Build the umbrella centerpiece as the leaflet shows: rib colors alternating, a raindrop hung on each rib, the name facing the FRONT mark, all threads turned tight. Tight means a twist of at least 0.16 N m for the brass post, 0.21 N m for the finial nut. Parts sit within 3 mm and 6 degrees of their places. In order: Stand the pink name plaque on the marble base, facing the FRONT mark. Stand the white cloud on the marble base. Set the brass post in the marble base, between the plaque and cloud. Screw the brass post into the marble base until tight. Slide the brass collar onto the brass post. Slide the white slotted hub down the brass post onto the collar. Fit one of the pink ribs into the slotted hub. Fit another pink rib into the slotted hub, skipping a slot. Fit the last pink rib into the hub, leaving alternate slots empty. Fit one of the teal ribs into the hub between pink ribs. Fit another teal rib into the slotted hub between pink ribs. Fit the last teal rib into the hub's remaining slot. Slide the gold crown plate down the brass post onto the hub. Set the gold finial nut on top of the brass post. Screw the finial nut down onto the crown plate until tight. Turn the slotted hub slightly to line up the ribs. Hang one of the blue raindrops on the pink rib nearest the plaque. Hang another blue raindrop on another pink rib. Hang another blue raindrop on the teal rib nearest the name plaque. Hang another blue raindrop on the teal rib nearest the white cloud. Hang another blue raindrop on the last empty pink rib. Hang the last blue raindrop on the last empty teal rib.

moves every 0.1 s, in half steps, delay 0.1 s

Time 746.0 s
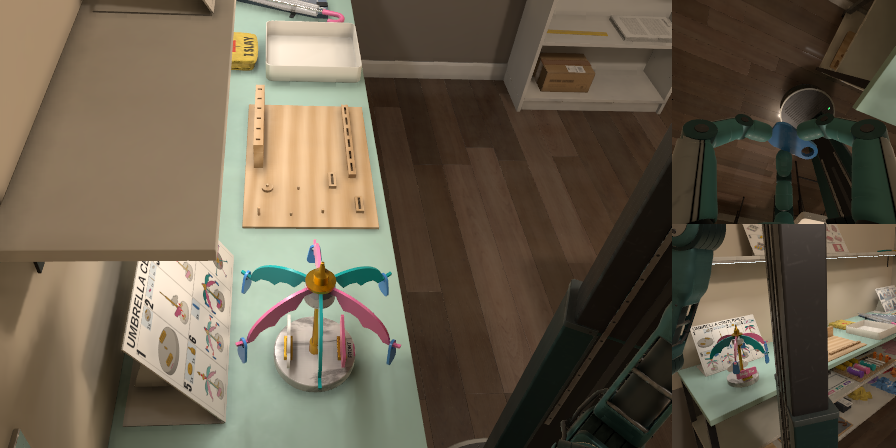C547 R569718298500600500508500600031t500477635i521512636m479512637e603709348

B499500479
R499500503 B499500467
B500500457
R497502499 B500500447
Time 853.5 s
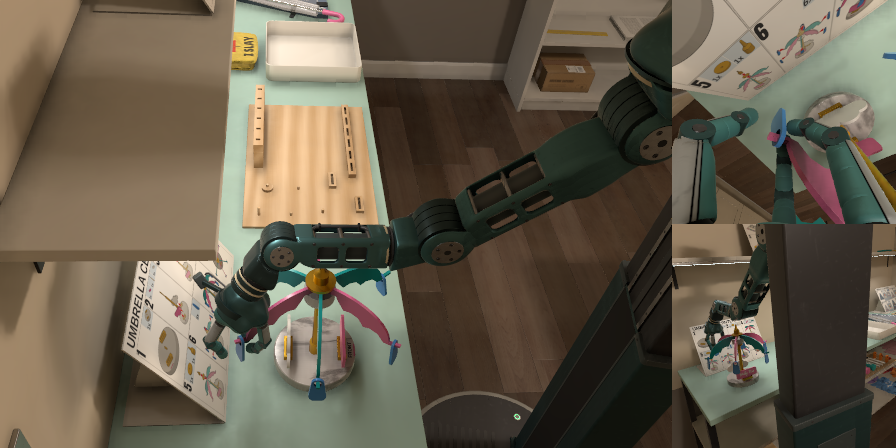C547 R473756415500600500587500549029t500458653i512507652m489507652e554692430

Ri508505501m491505501
hold
hold
hold
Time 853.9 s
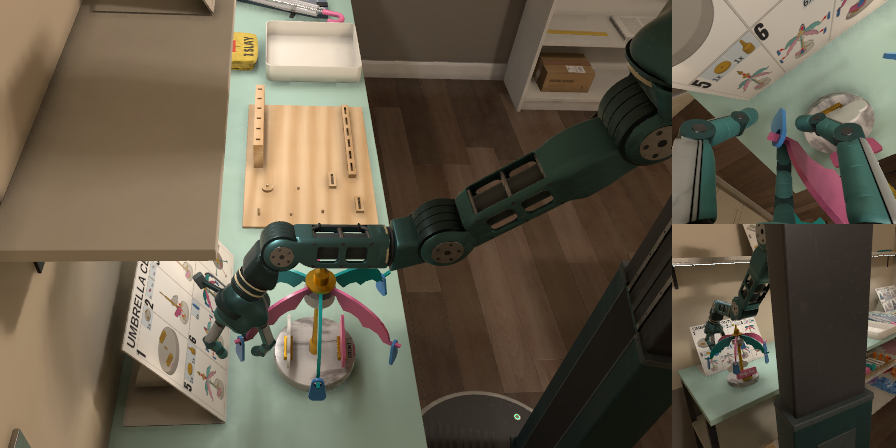C547 R473756415500600500587500549045t500458653i522513652m478513652e554692430

hold
hold
R500486500
R500466500
R500440500
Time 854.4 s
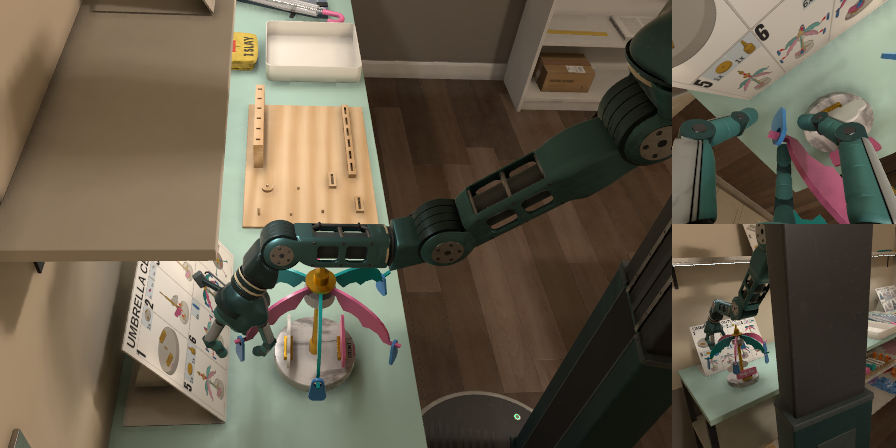C547 R473754415500600500587500549048t500458653i523513653m476514652e554692430

R500420500501500502500
R492398500501498516500
R483384499506492534500
R477378501517480549500
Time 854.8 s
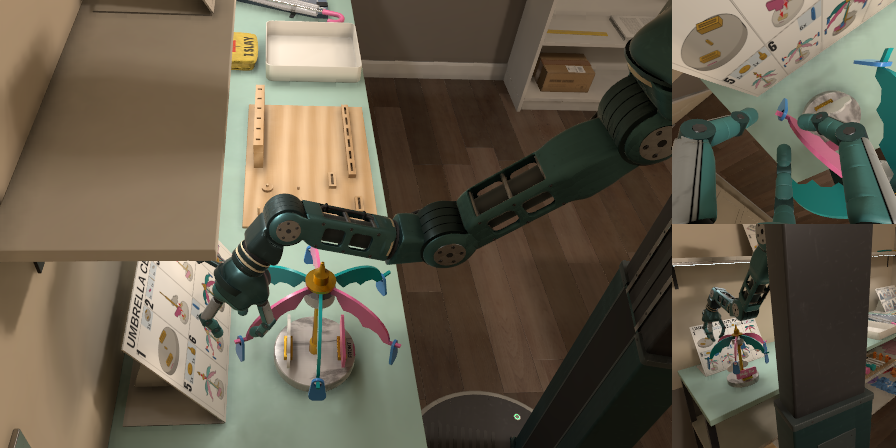C547 R471737415492600500587507549048t500458653i523513653m476514652e555693430

R474380504532468557500
R475398507550458554500
R478418511562454548500
R481440514569454542500
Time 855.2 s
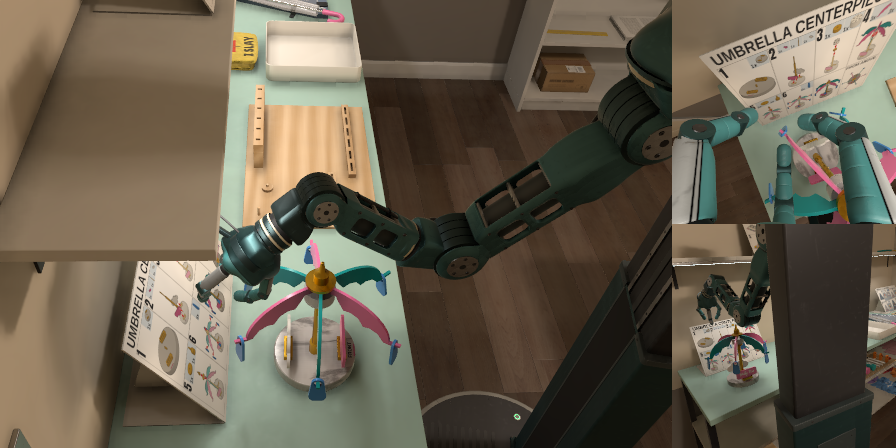C547 R466713417454587517566521572048t500458653i523513653m476514652e560698428

R484452517573456537500
R489464518576458532500
R491472519579458529500
R496480520580458524500
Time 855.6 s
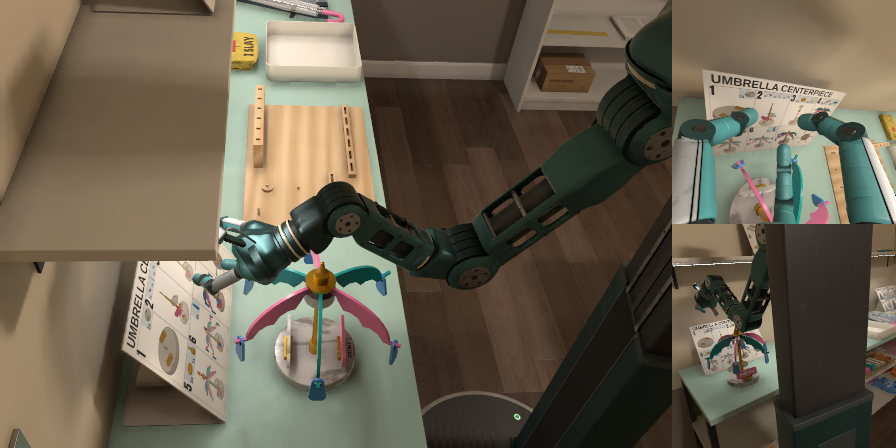C547 R462703421427557537538490592048t500458653i523514653m476514652e566702426

R496484522582460522500
R495488525583462519500
R495492526584462517500
R497494526585462512500
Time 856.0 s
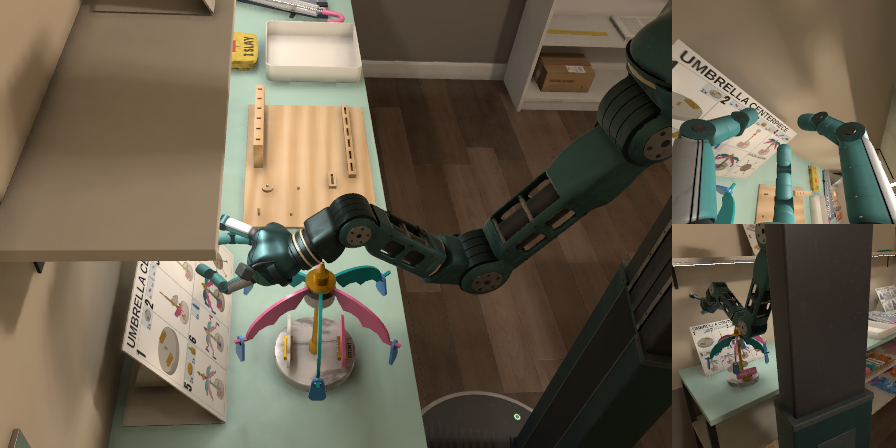C547 R460699425410523537518443580048t500458653i523514653m476514652e572707428

R499496525586462510500
R499498525586464508500
R500500527585464506500
R500500527587464505500
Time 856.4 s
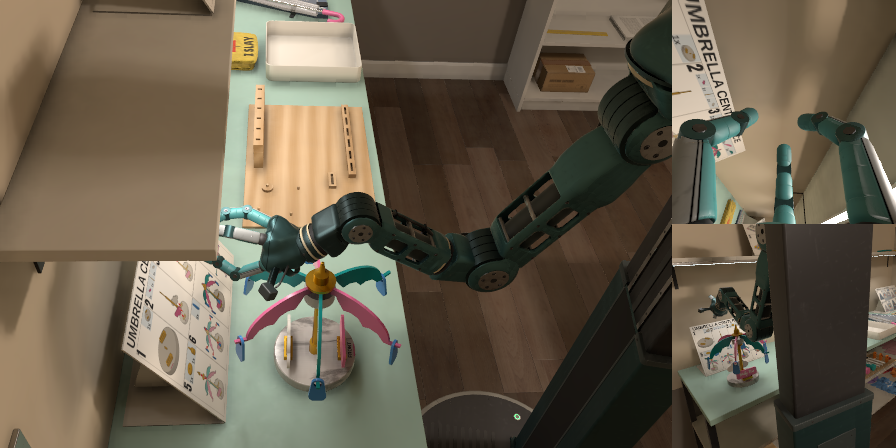C547 R460698430402499517507407536048t500458653i523514653m476514652e577710431

R500502527587464503500
R502502527585464500500
R502502529587464497500
R502502527586464495500
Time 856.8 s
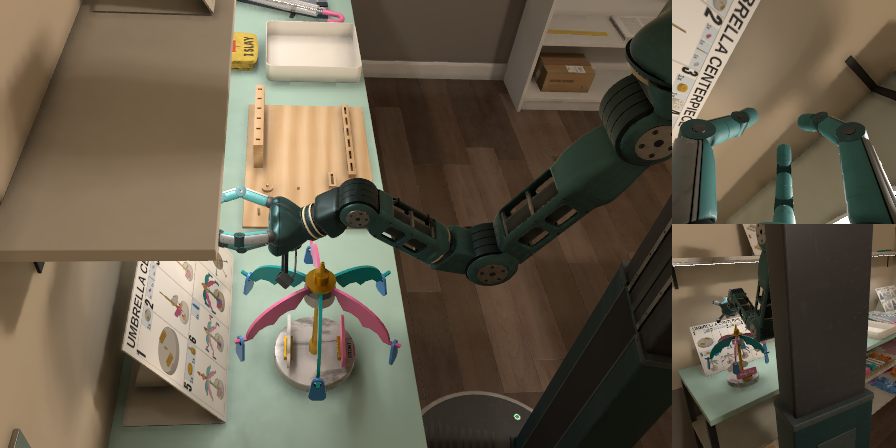C547 R460698435401496489507403478048t500458653i523514653m476514652e579711436

R502506527586464493500
R503508524587464491500
R503510524586464489500
R503510524584462488500
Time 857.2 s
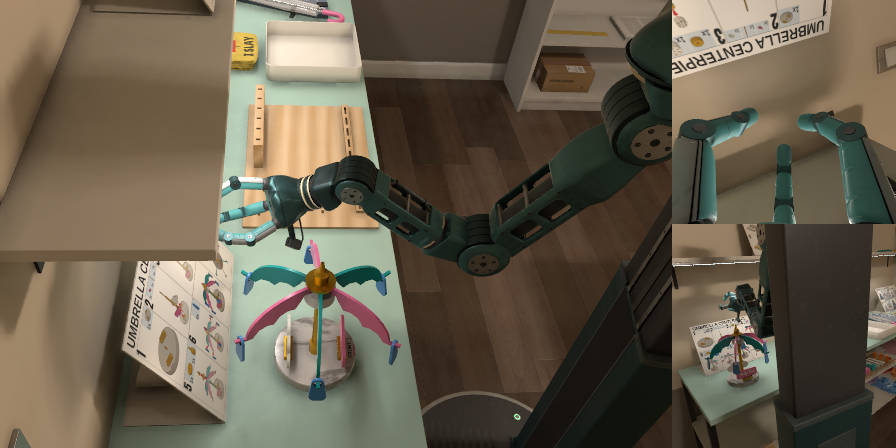C547 R461700440407515467515432428048t500458653i523514653m476514652e576710440

R505514524583462484500
R507518523584462481500
R508524519583462477500
R510530518582460474500
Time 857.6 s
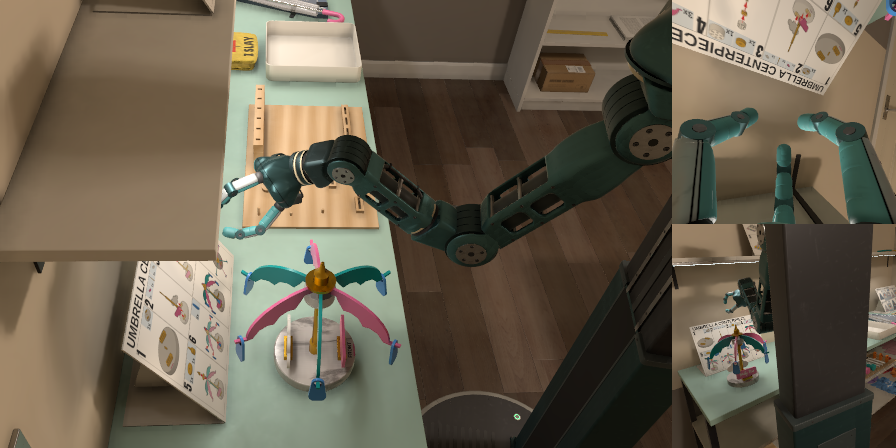C547 R462704445421547461533479408048t500458653i523514653m476514652e571706442

R511536516579458472500
R515548514576458467500
R517558516572458462500
R523576514568456455500
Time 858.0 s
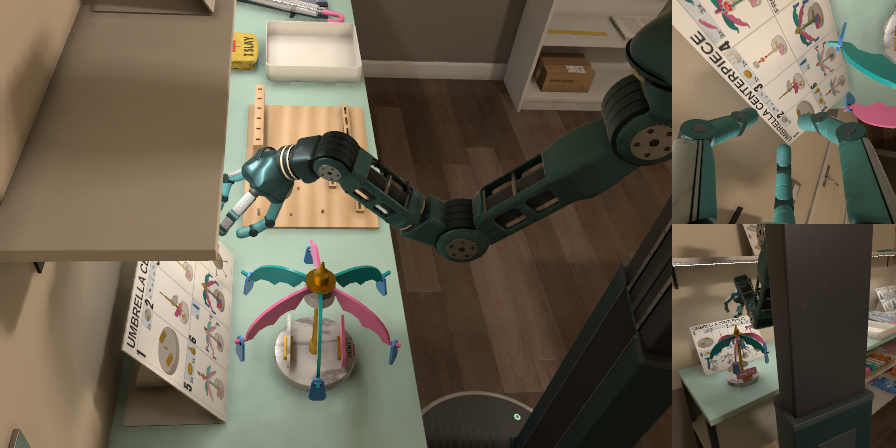C547 R465713448445580477559518421048t500458653i523514653m476514652e566703442

R526592509560456449500
R527604507543464448500
R526602503527474450500
R521580502514486462500
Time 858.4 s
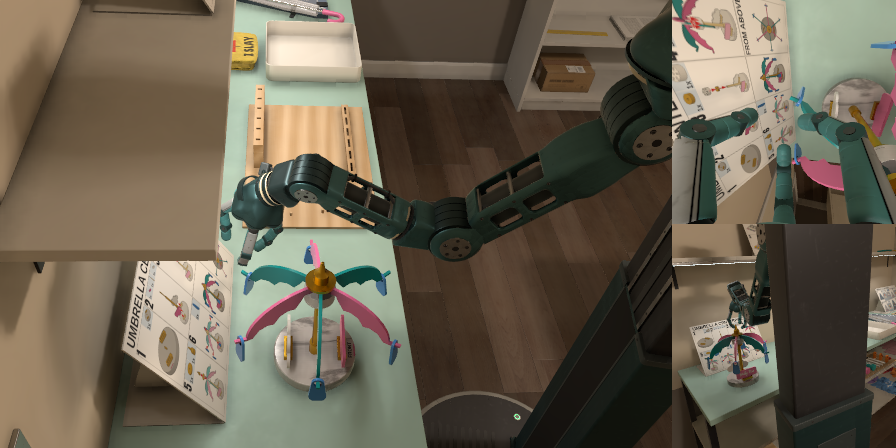C547 R472733451480598499584517448048t500458653i523514653m476514652e561699439

R515550500505494475500
R508522500
R504508499499500496500
hold
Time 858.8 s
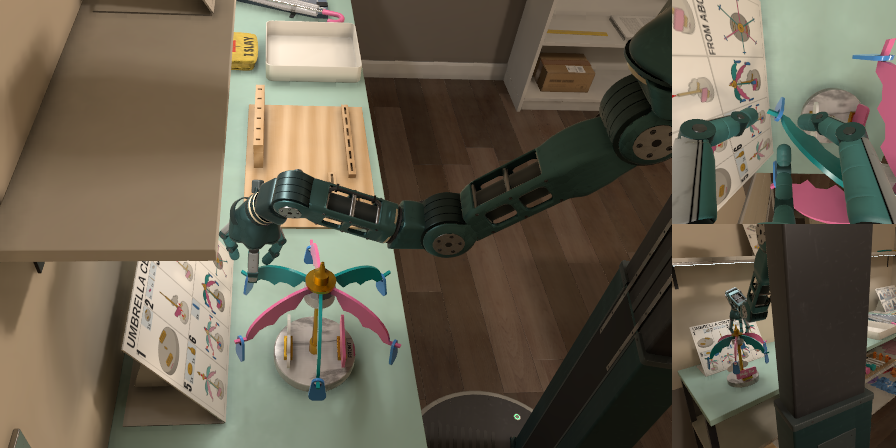C547 R475742451495600503588505453048t500458653i523514653m476514652e558696438

hold
hold
hold
R498500501
hold
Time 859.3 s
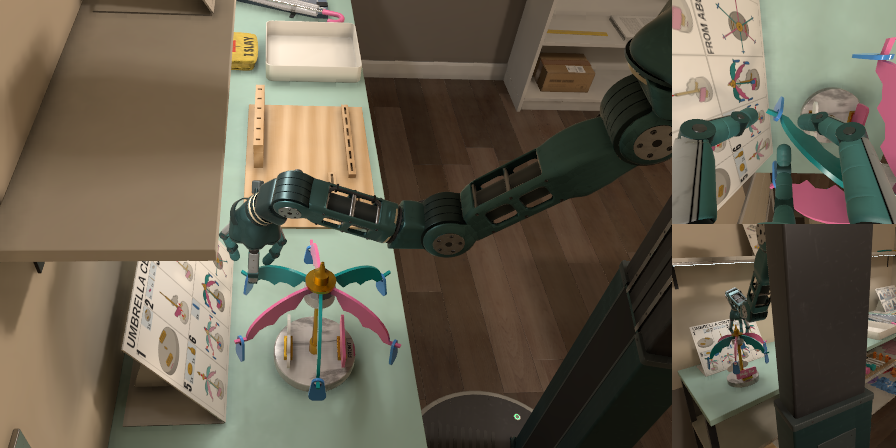C547 R474743451496600502588505453048t500458653i523514653m476514652e558696438

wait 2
R498510499501498502500
R496520499
R496526499
R496524501
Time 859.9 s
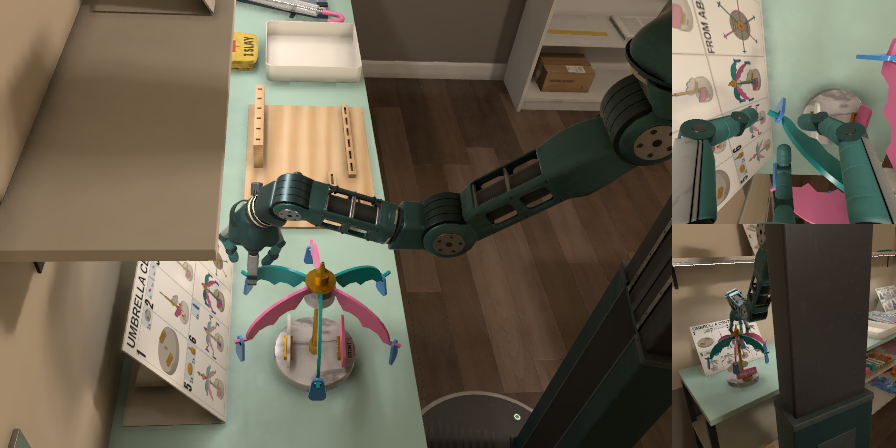C547 R474744451495600503588506454048t500458653i523514653m476514652e558696438

R498530501
R499536502
R498540501
R498538501
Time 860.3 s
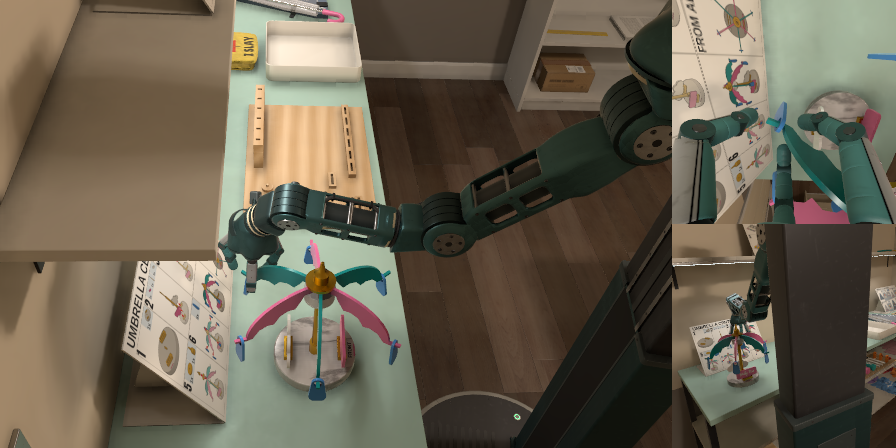C547 R473751451495600503588506454048t500458653i523514653m476514652e558696438

R498530501
R500520500
R500510500
hold
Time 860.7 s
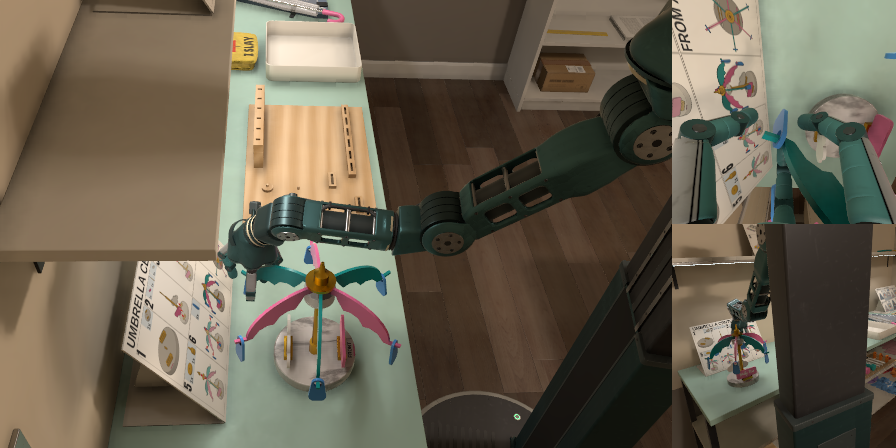C547 R473757451495600502588506454048t500458653i523514653m476514652e557696438

R500500500
hold
Ri491495500m508495500
Ri492495502m508496502
Ri492495501m508495501
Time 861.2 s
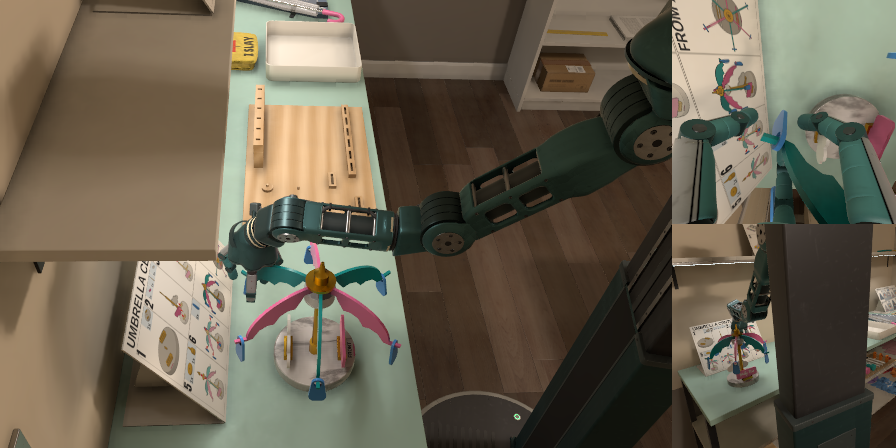C547 R473758451495600503588506454046t500458653i522513653m477513653e557696438

Ri492495499m509495499
hold
hold
hold
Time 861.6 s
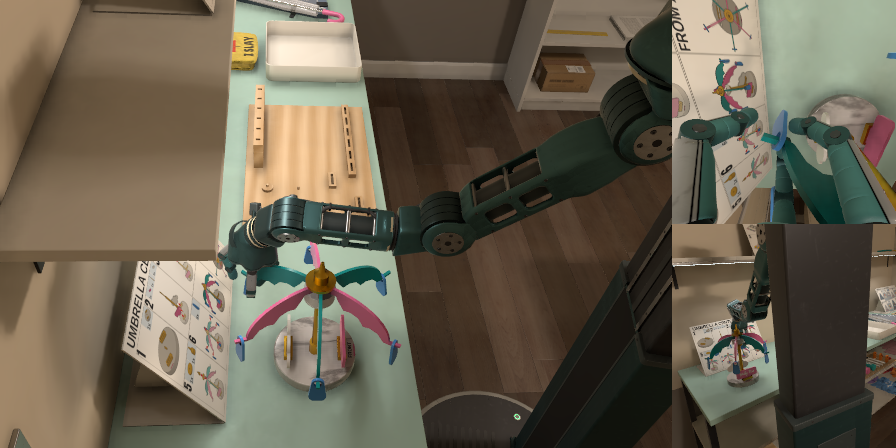C547 R473757451495600503588506454030t500458653i512507653m487507653e557696438

hold
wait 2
R499500502
R497500505
R495500506
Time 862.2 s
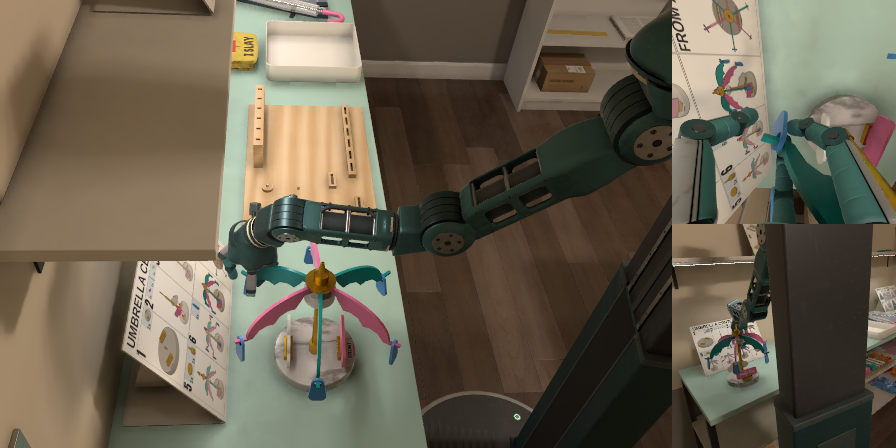C547 R473758451495600503588506454028t500458653i511506653m489506652e557696438

R493498504
R492498502
R495498504
R495500504
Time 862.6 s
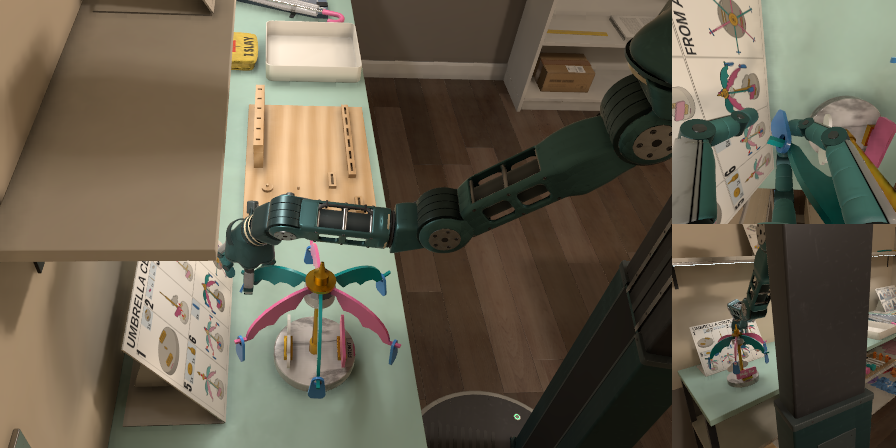C547 R472757452495600503588506454028t500458653i511506653m489506652e556694439

R495498504
hold
hold
hold
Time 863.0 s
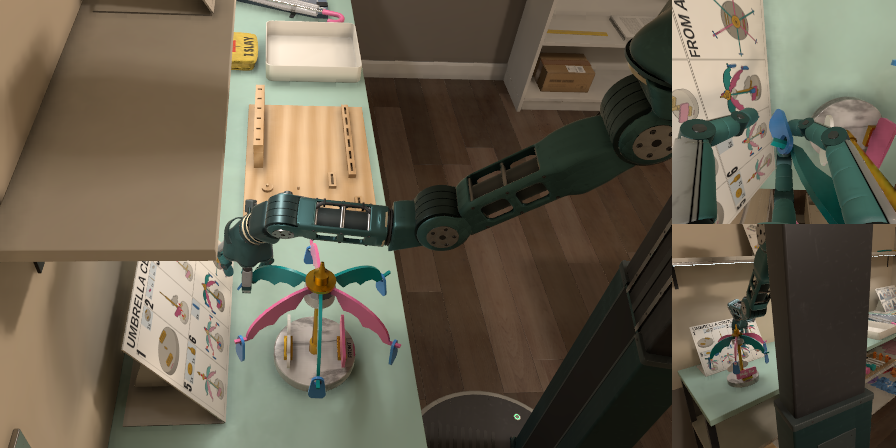C547 R471757453495600503588506454028t500458653i511506653m489506652e555693439

hold
hold
hold
hold
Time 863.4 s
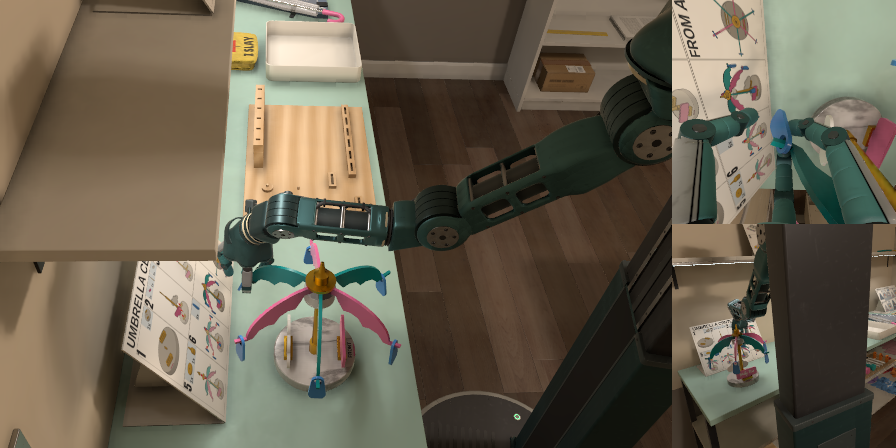C547 R471757453495600503588506454028t500458653i511506653m489506652e555693439

hold
R502500499
hold
hold
hold
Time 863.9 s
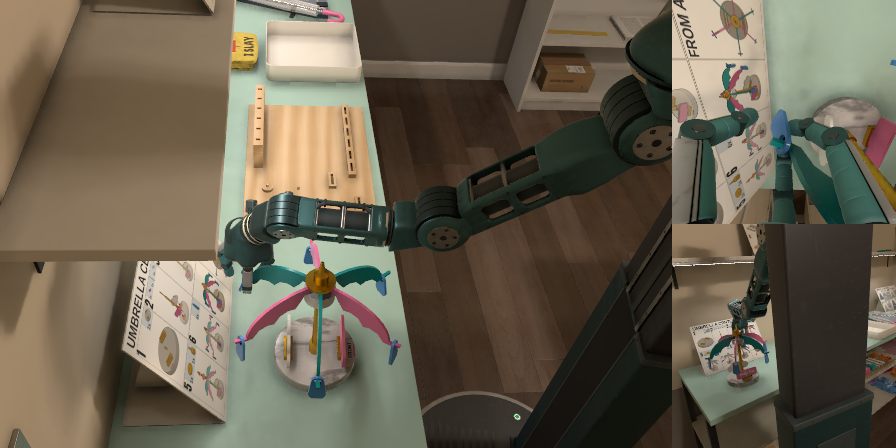C547 R471757453495600503588506454028t500458653i511506653m489506652e555693439

R501500498
hold
R504502499
R504502499
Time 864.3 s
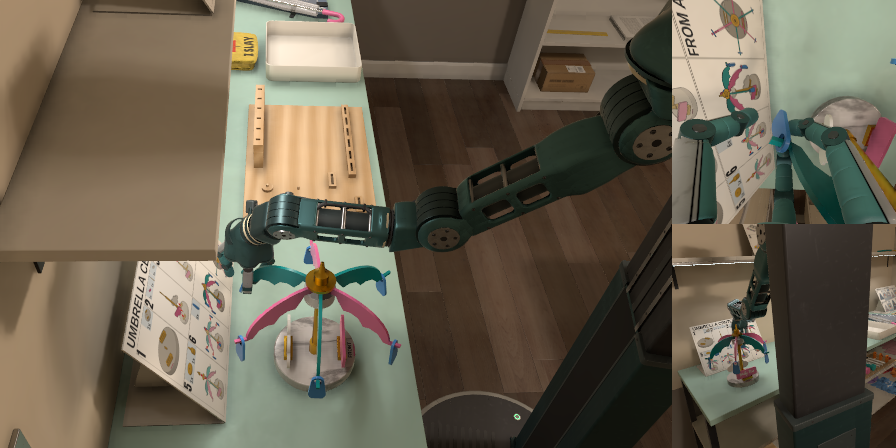C547 R471757452495600503588506454028t500458653i511506653m489506652e555694439

R506502498
hold
R505500496
R505500496
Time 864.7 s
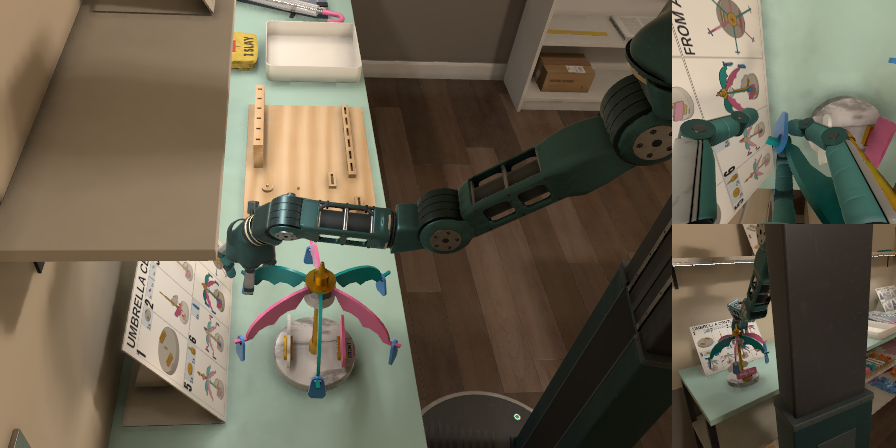C547 R472757452495600503588506454028t500458653i511506653m489506652e556695439

hold
R502500499
hold
hold
Ri508505500m492505500
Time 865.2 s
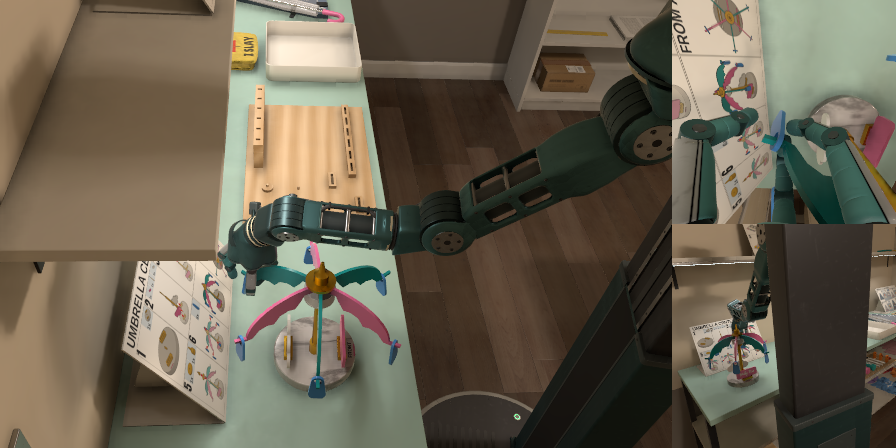C547 R473757452495600503588506454028t500458653i511506653m489506652e557696439

Ri508505499m492505499
Ri508505500m491505500
Ri508505501m492505501
Ri506504501
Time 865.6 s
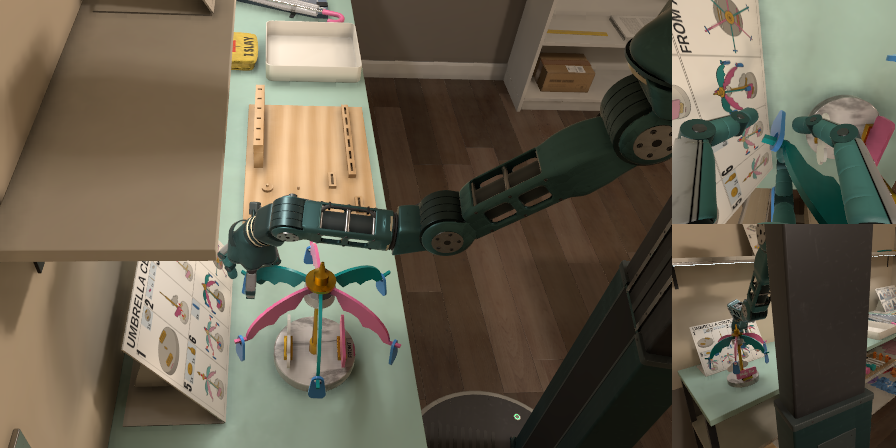C547 R473757452495600503588506454040t500458653i518511652m481511652e557695439

hold
Rm498501500
hold
hold
R500484500
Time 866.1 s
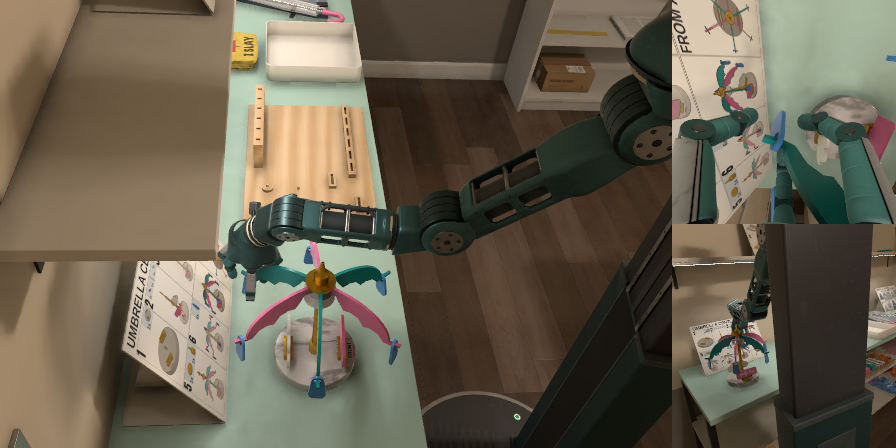C547 R473757452495600503588506454047t500458653i523514653m477514653e557695439

R502466499
R504446499
R505432496501500502500
R503410497500500513500
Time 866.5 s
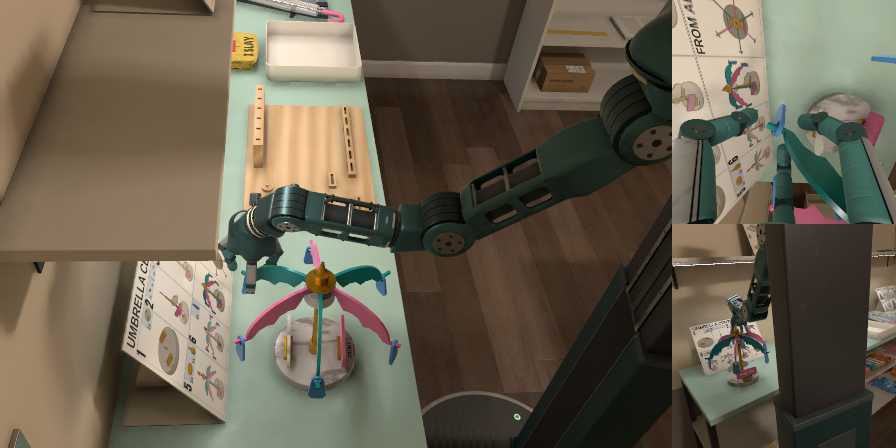C547 R473749452494600503588506454048t500458653i524514653m476514653e558696439

R505392496498502528500
R509378495492506544500
R512370492482512553500
R514368485467520558500
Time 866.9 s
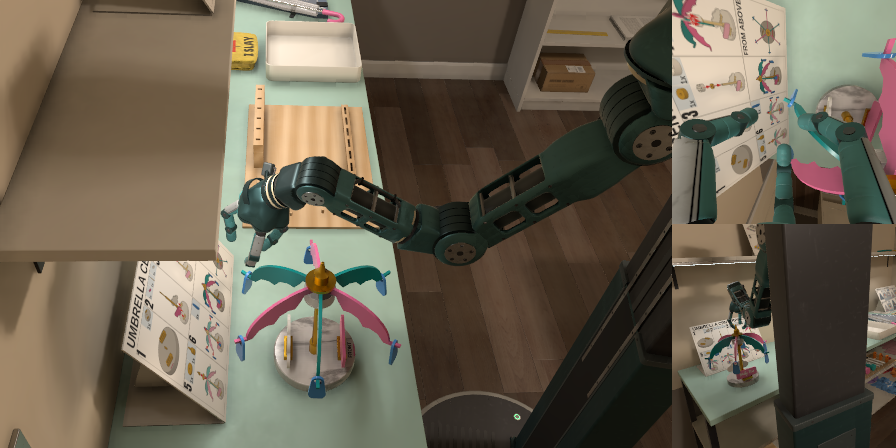C547 R474727450472596500583525451048t500458653i524514653m476514653e564701438

R515372479452526556500
R513388473435528549500
R514406469423528542500
R515428466416528533500
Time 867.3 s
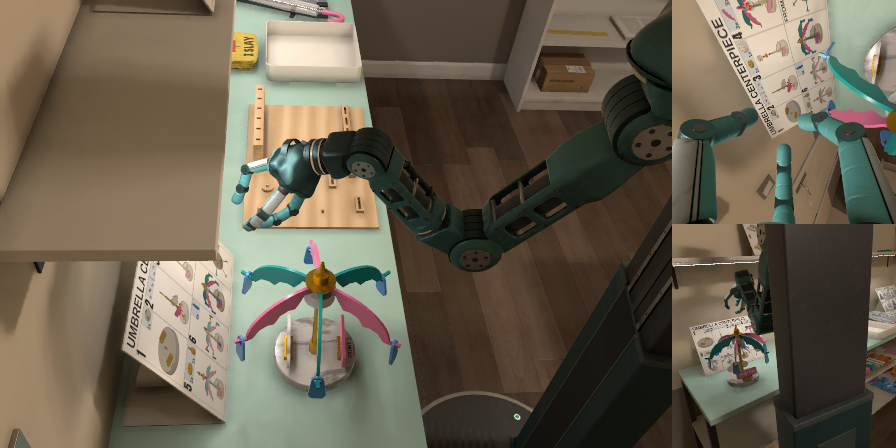C547 R476702445437574477561529427048t500458653i524514653m476514653e572707440

R517442466414526526500
R518454463411524516500
R518464463409522510500
R518474461408520507500
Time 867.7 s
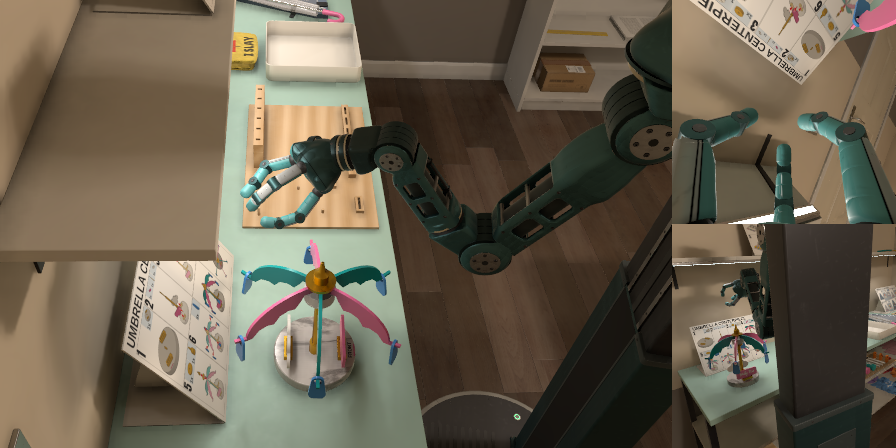C547 R479689437421540455544487411048t500458653i524514653m476514653e578710441

R518482461409520502500
R519488459407520496500
R521490458408520492500
R522494460409520488500
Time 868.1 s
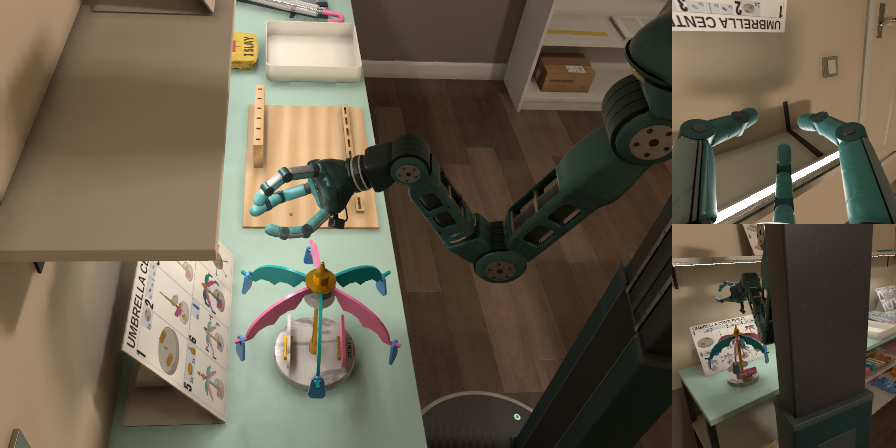C547 R483685429413508451532434432048t500458653i524514653m476514653e585714440

R522496460410520485500
R522500460411520481500
R523500460412520476500
R523502460412520472500
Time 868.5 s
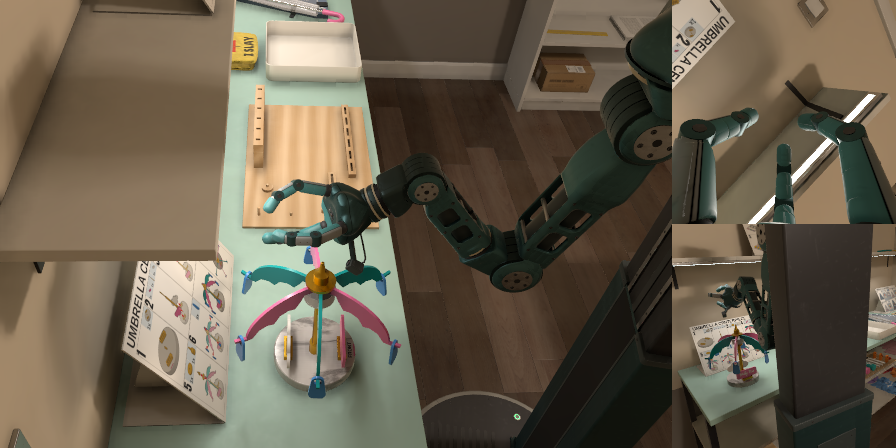C547 R487684421407492465515403482048t500458653i524514653m476514653e592716437

R525506459414520469500
R526508461416520464500
R527512463417522460500
R527516463420522455500
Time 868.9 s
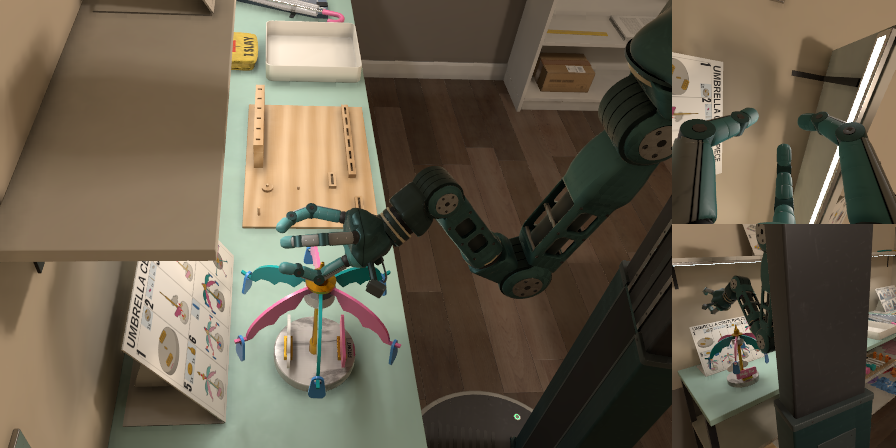C547 R492685413401499484495409541048t500458653i524514653m476514653e595717434

R527522463423524452500
R527530463428524446500
R527540465432526439500
R526554467440526432500
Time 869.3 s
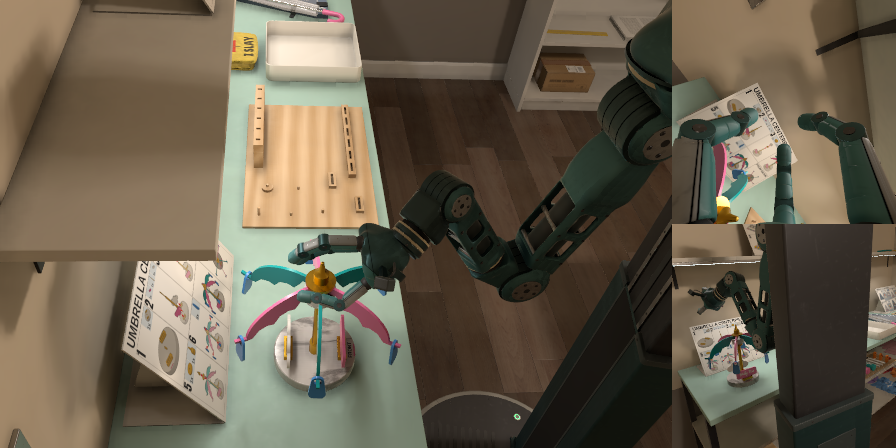C547 R498691406404528494480447583048t500458653i524514653m476514653e592716431

R524566470447528428500
R521582473456530423500
R518598476465530419500
R513614481477526415500
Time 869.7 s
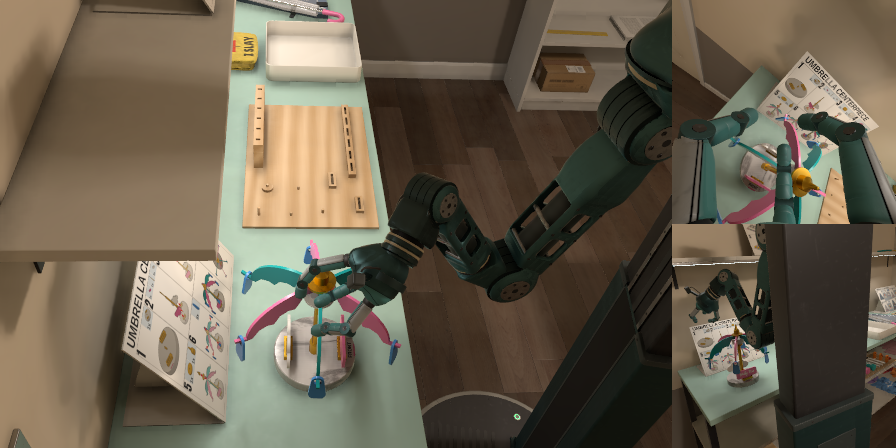C547 R504707400429570495483490598048t500458653i524514653m476514653e586714429

R508624485489522415500
R502624491499516421500
R498612494504510430500
R499582498505506448500
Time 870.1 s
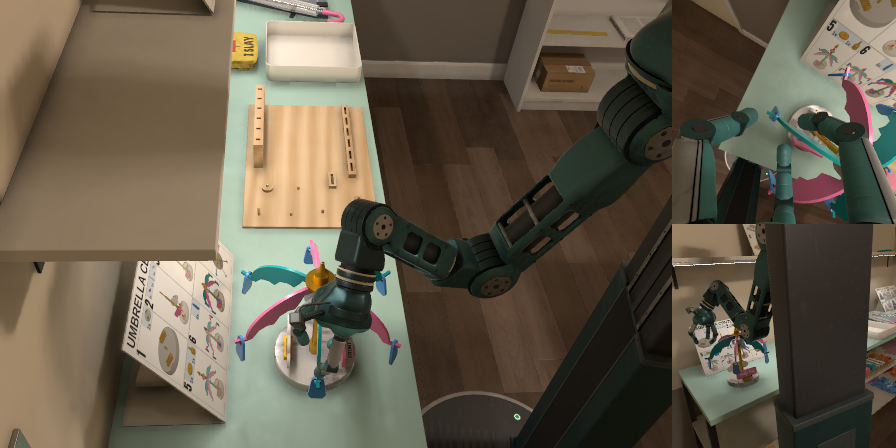C547 R506733397479598497496502600048t500458653i524514653m476514653e576709427

R500552500505502467500
R500526500504500484500
R500508500501500496500
hold
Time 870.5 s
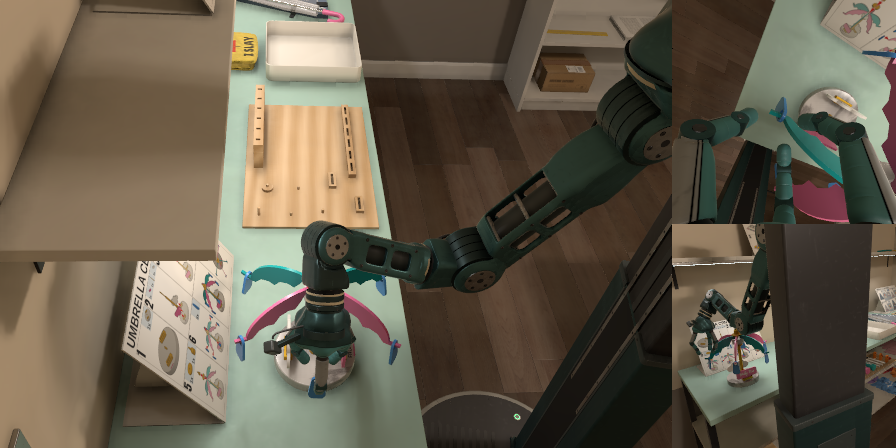C547 R507743397500600500498500600048t500458653i524514653m476514653e568704426

hold
R501508502500502500500
R499518504500504500500
R499524504500504500500
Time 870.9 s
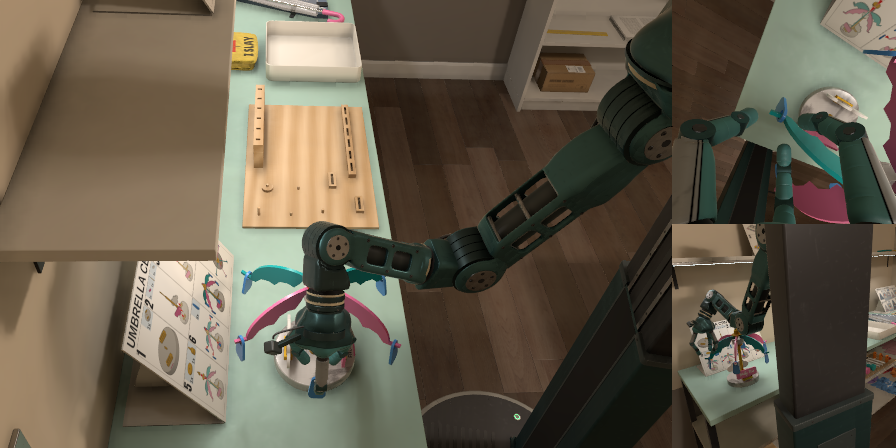C547 R507743397500600500499500600048t500458653i524514653m476514653e569704426

R501524502
R502528499
R500536500
R500538500
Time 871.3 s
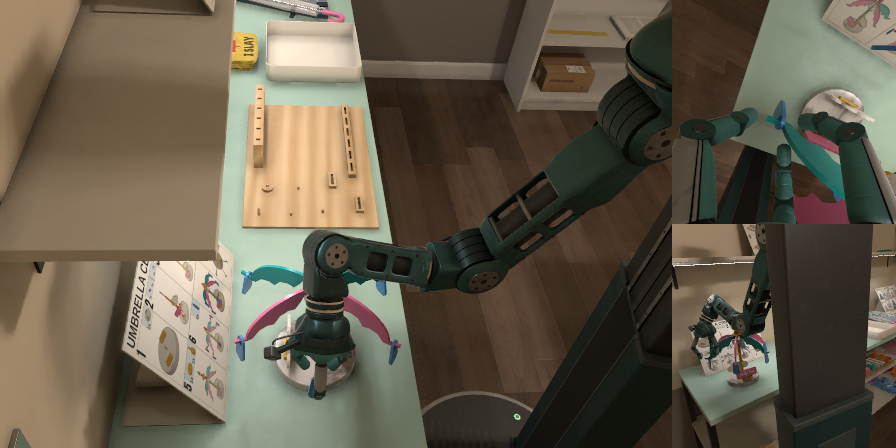C547 R507749397500600500501500600048t500458653i524514653m476514653e570705427

R500538500
R500530500
R500522500
hold
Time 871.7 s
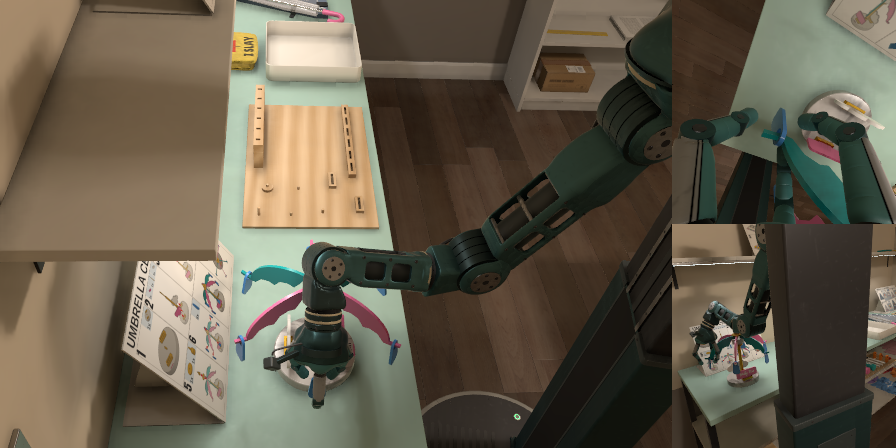C547 R507756397500600500500500600048t500458653i524514653m476514653e571706427

R500504500
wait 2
Ri492495500m508495500
Ri492495501m508496501
Ri491495501m508495501
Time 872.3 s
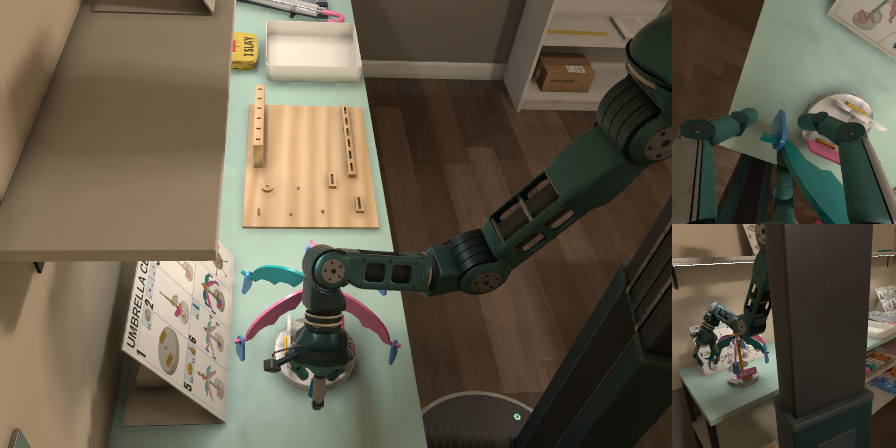C547 R507757397500600500500500600046t500458653i523513653m477513653e571706427

Ri492495499m509495499
hold
hold
hold
